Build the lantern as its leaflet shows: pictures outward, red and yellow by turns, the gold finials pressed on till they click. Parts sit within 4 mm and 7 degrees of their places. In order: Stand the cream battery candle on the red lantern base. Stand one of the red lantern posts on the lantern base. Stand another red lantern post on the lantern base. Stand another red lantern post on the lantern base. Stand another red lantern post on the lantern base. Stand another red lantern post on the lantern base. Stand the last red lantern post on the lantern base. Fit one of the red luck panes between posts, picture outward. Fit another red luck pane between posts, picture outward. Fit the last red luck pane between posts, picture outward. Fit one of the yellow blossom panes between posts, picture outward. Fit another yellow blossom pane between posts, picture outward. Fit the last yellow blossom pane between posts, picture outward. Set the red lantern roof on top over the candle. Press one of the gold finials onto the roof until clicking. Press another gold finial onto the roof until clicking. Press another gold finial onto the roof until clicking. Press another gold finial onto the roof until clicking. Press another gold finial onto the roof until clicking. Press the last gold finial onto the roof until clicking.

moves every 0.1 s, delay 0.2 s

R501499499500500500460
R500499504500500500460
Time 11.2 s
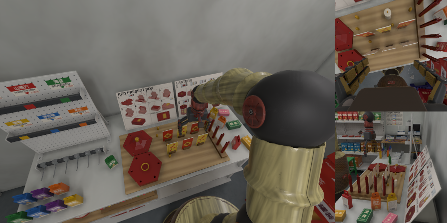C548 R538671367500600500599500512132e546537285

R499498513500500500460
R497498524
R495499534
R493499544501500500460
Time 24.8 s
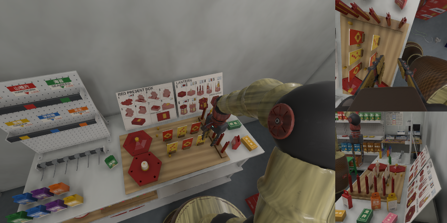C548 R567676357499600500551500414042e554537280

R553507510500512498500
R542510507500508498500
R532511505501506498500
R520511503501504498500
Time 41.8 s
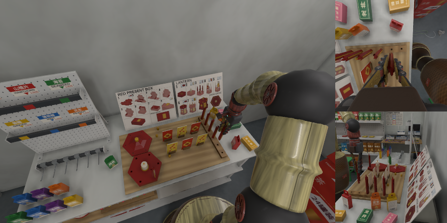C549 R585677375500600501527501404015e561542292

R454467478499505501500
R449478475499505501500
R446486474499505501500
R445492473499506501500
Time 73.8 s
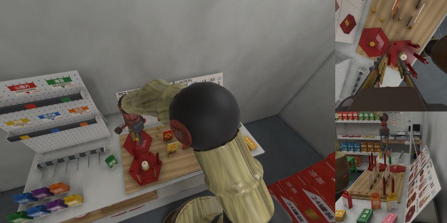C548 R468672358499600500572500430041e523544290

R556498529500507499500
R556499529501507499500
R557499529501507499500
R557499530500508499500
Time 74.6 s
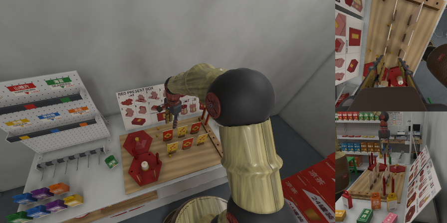C549 R514672384499600499555500417041e538545300

R557499530501508499500
R557499530500507499500
R557501530500507499500
R557503530501507499500
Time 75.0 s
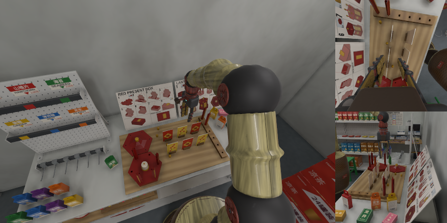C549 R538671398499600500545500411041e547549309

R557505530501506499500
R556509528501505499500
R552517526501505499500
R539531520501504499500
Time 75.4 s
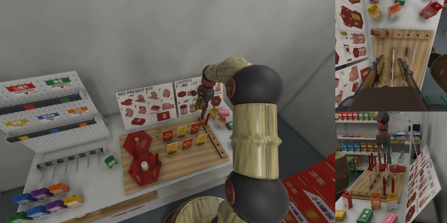C549 R561673411499600499536500407041e556556319

R525544513
R512549505501501498500
R504544500
R499535498
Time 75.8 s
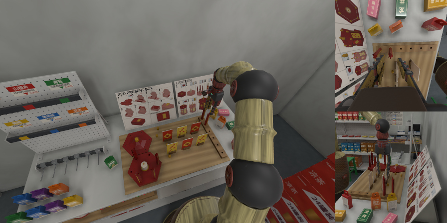C549 R575688419499600499532500405041e562568329

R499527498
R500517499
R500509499
R500503499
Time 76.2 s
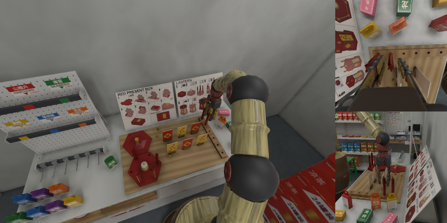C549 R576703419500600500532500405041e563573333

hold
hold
hold
hold
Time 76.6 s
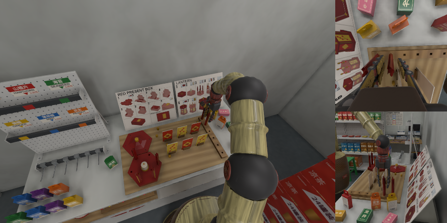C549 R576705419500600500532500405041e563574334

R499498499
R498498499
R498498498
hold
R499498499
hold
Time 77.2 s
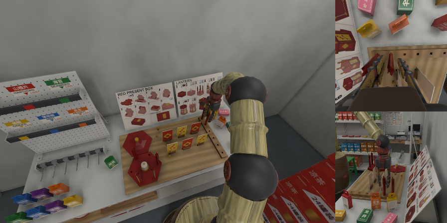C549 R576705418500600500532500405041e562574333

hold
R500498499
R500498500500501500466
hold
R500498499
hold
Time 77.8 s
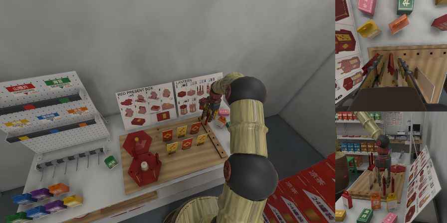C549 R576705419500600500531500405041e562574334

hold
hold
hold
hold
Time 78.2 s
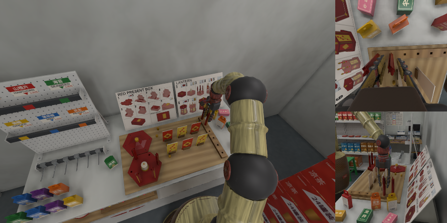C549 R576705419500600500531500405029e563574334

hold
hold
hold
hold
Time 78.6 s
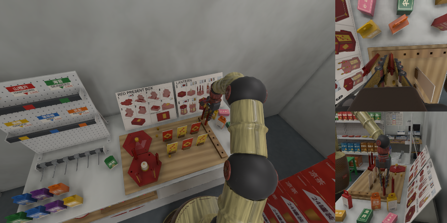C549 R576705419500600500531500405015e563574334

hold
hold
R500489499
R499478499500499500500
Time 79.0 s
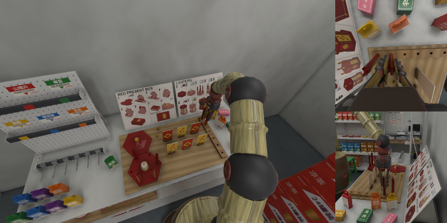C549 R576705419500600500531500405015e563574334

R498464498500495500500
R496456496500490500500
R489447492500484500500
R480445487499479500500
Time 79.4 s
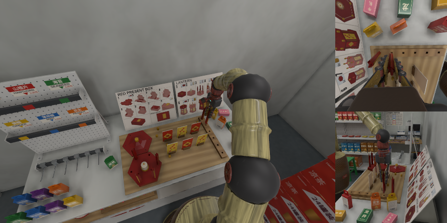C549 R575691418500600501538501408015e561567328

R469452481499474500500
R458465475499471500500
R451479470499469500500
R448490468499467500500
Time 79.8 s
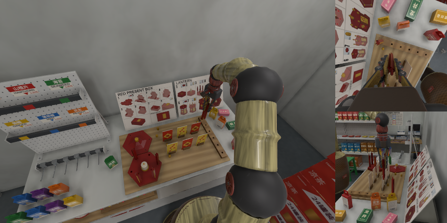C549 R563672411500600501569500428015e555554317

R447497468499466500500
R448499468499465501500
R450499468499464501500
R451499468499464501500
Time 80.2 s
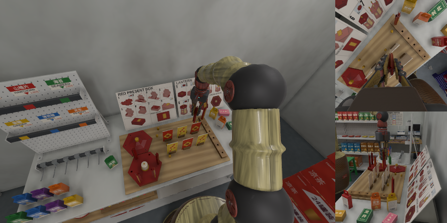C549 R541669398501600501595499470015e546548306

R451499469499464501500
R451499470499464501500
R451499469499464500500
R450500468499464500500
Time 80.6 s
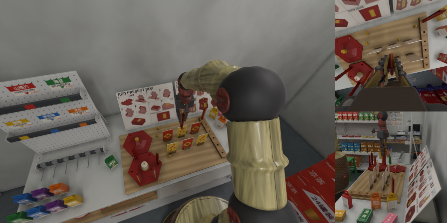C549 R519669385501600500597499524015e539544298

R449500468500465501500
R448502468499465502500
R449507467499467501500
R450514468499469501500
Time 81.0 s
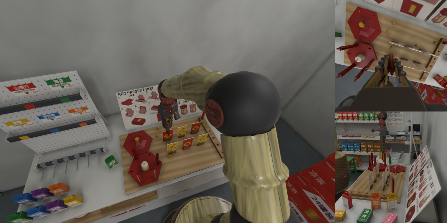C548 R497670371501600501572499570015e532542291

R453523471499472501500
R460531474499475501500
R471536481500480501500
R483537488500485502500
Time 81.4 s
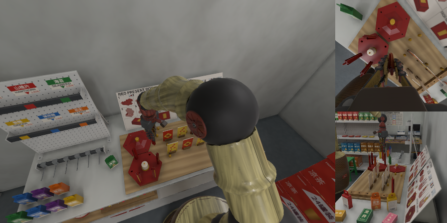C548 R478680359501600500537500593015e523545291

R493533493500490502500
R499525497500494501500
R500516498
R500508499
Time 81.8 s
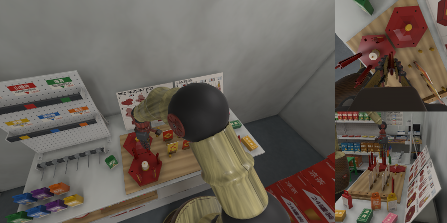C549 R473695356500600500520500598015e517551296

R501503499
hold
hold
hold
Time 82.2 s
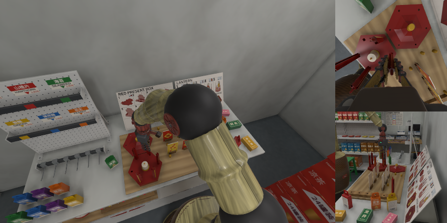C548 R473697356500600500521500598015e516552297

hold
hold
R502498499
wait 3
R502500499
R502502500
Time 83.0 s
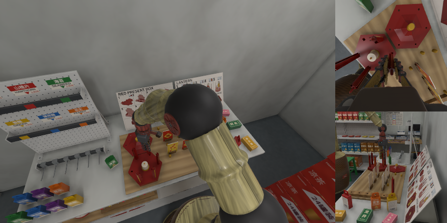C548 R473697356500600500521500598015e516552297

R501503500
R501503499
R501504499
R501504499
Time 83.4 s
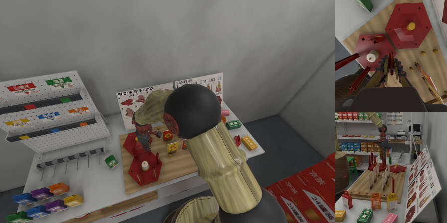C549 R473699356500600500521500598015e516553298

R501504499
R501504498
R501504499
R501504499
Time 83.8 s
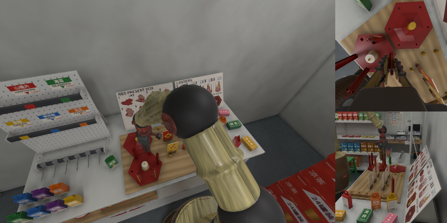C549 R473701356500600500521500598015e515554299

R502504499
hold
hold
R501499498
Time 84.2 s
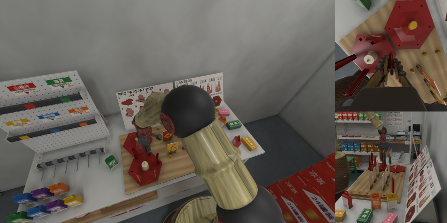C549 R473703356500600500521500598015e515555300

hold
R501499499500500500519
hold
hold
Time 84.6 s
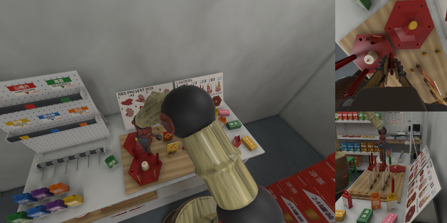C548 R473703356500600501521499598015e515555300

hold
R501499499
hold
hold
hold
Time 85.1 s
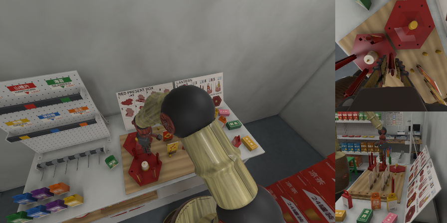C549 R473703356500600500521500598033e515555300

hold
hold
R501489499
R501479499
R501466499
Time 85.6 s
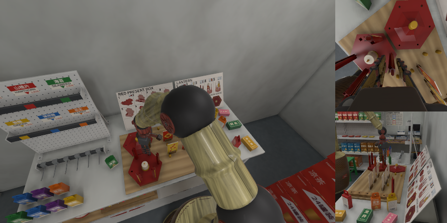C549 R473703356500600500521500598034e515554299

R502457500
R507450504500499500500
R515450510499498500508
R529463521499497499500
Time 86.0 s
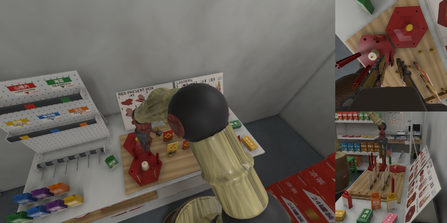C548 R473688356500600501520499598034e521547292

R541478531499496499500
R548489536500494500500
R550493537500493500500
R551497536500493499500
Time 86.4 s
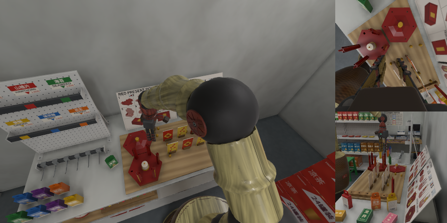C548 R486674367500600500515500599035e529544293

R550498536501493499500
R550498536501492499500
R550499536501491499500
R550499537501491499500
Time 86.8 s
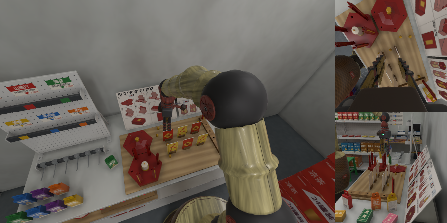C549 R507673383499600500504500600042e535546300

R550500537501491499500
R550500537501491499500
R550499537501491499500
R551499536501492499500
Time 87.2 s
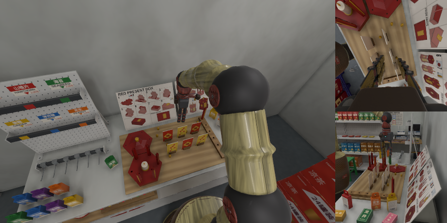C549 R528673399499600500491500600042e542551311

R551501536501492499500
R550502536501492499500
R549504536500493499500
R549509536501494499500
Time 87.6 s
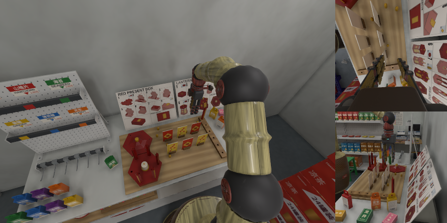C549 R548673415499600500479500598042e551558322

R546516534501495499500
R534530524501496500500
R521543514
R509546505501499499500
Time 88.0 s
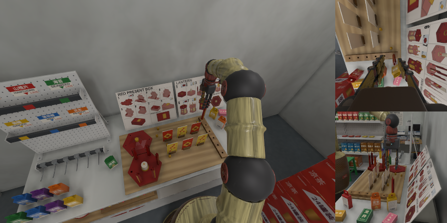C549 R568679430500600499470501596042e559571334

R502541501
R499533499
R499526498
R499515498
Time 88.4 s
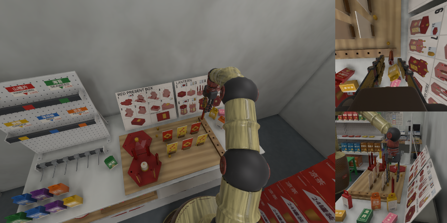C549 R571698433500600499469501595042e561581340

R499508498
hold
R500500499
R500499499
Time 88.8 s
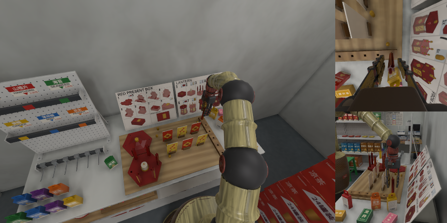C549 R571704433500600500469500595042e561583341

hold
hold
hold
R499498498
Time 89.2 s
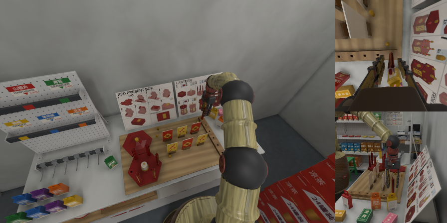C549 R571705433500600500469500595042e561583341

R498498498
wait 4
R500498498500500500465
hold
hold
hold
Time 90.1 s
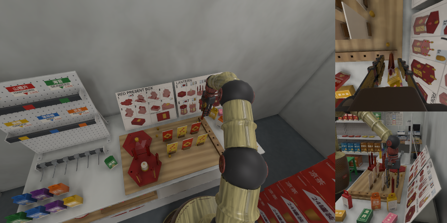C549 R571705432500600500469500595042e561583341

hold
hold
hold
hold
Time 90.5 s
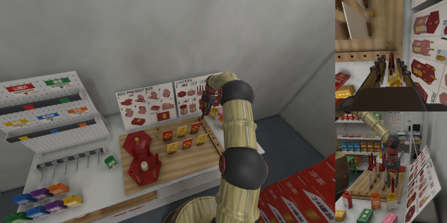C549 R571705432500600500469500595025e561583341

hold
hold
hold
hold
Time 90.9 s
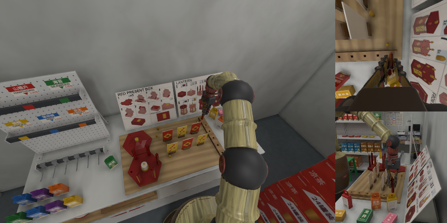C549 R571705433500600500469500595015e561583341

hold
hold
R500489498
R500478498
R499464498500502500500
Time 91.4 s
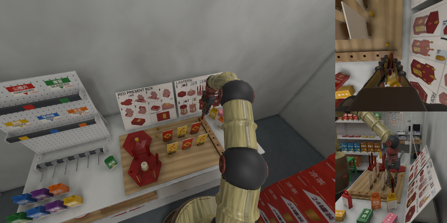C549 R571705432500600500469500595014e561582340

R497454497500504500500
R493445494500506500500
R487442490499508500500
R480444484499510500500
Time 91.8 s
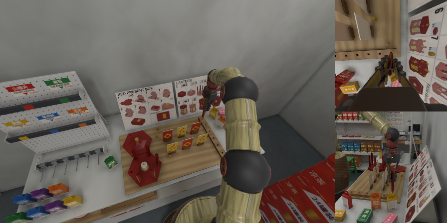C549 R570689432500600501473499596014e559572335

R473449478499511500500
R465457471500512500500
R459466466500513500500
R455477462499514500500
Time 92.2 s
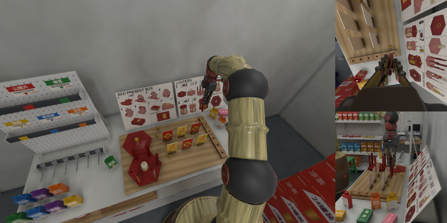C549 R561666424500600501488499599014e553558322

R453486461498514501500
R452494461499515501500
R452497461499516501500
R453499459499516501500
